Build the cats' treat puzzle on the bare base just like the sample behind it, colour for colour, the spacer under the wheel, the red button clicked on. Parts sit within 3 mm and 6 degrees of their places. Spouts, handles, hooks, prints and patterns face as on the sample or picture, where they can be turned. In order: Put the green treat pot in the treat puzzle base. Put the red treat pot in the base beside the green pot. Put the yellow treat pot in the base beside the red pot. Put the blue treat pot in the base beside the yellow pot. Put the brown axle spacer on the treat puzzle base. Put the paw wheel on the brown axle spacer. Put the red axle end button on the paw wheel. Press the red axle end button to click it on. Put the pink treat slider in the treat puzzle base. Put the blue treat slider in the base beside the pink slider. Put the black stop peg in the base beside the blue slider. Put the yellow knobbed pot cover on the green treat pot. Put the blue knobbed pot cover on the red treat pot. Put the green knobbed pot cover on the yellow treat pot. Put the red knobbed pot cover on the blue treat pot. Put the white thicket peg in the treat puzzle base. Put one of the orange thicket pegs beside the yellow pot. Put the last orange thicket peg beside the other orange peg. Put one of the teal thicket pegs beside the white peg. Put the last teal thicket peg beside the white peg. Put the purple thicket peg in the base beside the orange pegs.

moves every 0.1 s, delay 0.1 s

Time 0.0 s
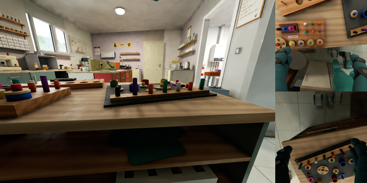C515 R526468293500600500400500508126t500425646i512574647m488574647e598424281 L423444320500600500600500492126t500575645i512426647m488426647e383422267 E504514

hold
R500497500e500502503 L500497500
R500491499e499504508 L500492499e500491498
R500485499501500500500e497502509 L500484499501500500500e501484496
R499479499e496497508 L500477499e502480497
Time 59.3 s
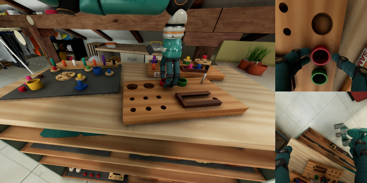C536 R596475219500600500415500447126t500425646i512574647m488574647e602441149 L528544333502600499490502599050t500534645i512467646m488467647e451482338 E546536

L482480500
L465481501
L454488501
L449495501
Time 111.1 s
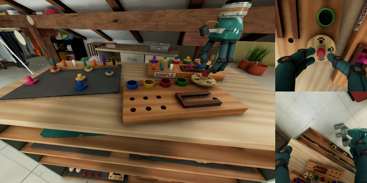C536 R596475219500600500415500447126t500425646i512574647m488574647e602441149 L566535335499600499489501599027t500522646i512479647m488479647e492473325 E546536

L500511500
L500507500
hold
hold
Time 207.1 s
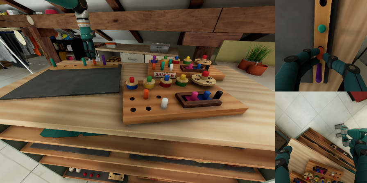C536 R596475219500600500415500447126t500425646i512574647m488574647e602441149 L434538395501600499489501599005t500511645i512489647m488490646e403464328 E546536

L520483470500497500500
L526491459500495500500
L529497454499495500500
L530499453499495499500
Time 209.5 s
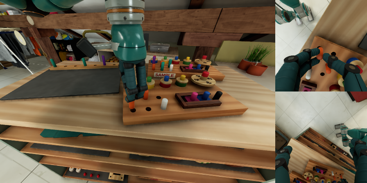C536 R596475219500600500415500447126t500425646i512574647m488574647e602441149 L496537299500600499456501590005t500511645i512489646m488490646e430485336 E546536

L500500500
hold
Lt500490496i500508497
L501501500499500501500t500489495i500509496m500509496
L502502501499500502500
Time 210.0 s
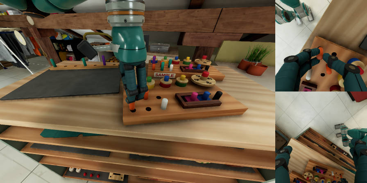C536 R596475219500600500415500447126t500425646i512574647m488574647e602441149 L496537299500600498456502590005t500511645i512489646m488490646e430485336 E546536

L502503501499500502500
L502503500498500501500i500509496
L501503500499500501500
L500505500
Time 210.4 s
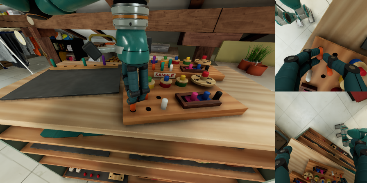C536 R596475219500600500415500447126t500425646i512574647m488574647e602441149 L497539299497600496456502590004t500511645i512490646m488490646e431486336 E546536

L500508500
L500510500
L499512500
L499512500
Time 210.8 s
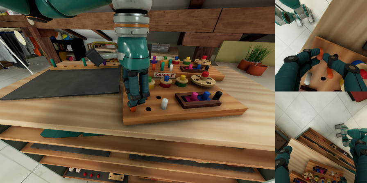C536 R596475219500600500415500447126t500425646i512574647m488574647e602441149 L497542299497600496456502590004t500511645i512490646m488491646e431488335 E546536

L499509500
hold
hold
L500503500t500495498i500505499m500504499
L500501500t500501500i500500501m500500501
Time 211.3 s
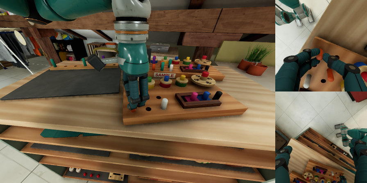C536 R596475219500600500415500447126t500425646i512574647m488574647e602441149 L497543299497600496456502590004t500511645i512490646m488490646e431489335 E546536

Lt500501500i500498500m500499500
Lt500502500i500497500m500497500
Lt500503500i500496500m500496500
Lt500505500i500494500m500493500
Lt500505500i500494500m500493500
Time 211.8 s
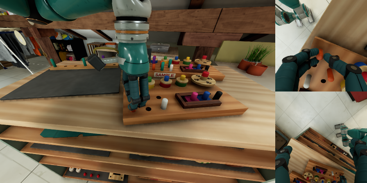C536 R596475219500600500415500447126t500425646i512574647m488574647e602441149 L497543299497600496456502590012t500515645i512486646m488486646e431489335 E546536

L501500500i500496500
Lm500498500
L500499500t500501501
L500493500
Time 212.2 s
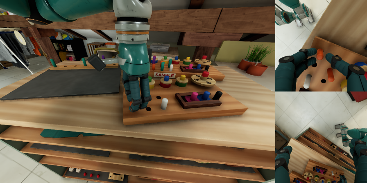C536 R596475219500600500415500447126t500425646i512574647m488574647e602441149 L497543299497600496456502590020t500519645i512482646m488482646e431489335 E546536

L498485503
L490480513
L480479524
L472486532500503500500
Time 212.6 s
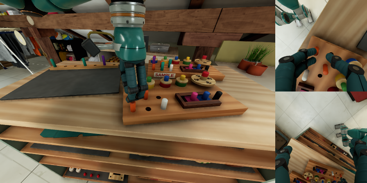C536 R596475219500600500415500447126t500425646i512574647m488574647e602441149 L492535305497600496456502590020t500519646i512482646m488482646e424481336 E546536

L468493538500506500500
L467497540501506500500
L466498540501505500500
L466499540500505500500
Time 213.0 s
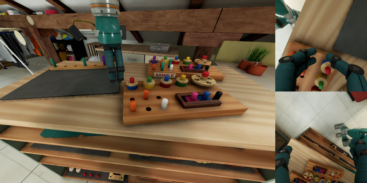C536 R596475219500600500415500447126t500425646i512574647m488574647e602441149 L478533322498600497463502593020t500519646i512482646m488482646e405463329 E546536

L467499541500504499500
L467498541501504499500
L467498541501505500500
L467499541500505500500
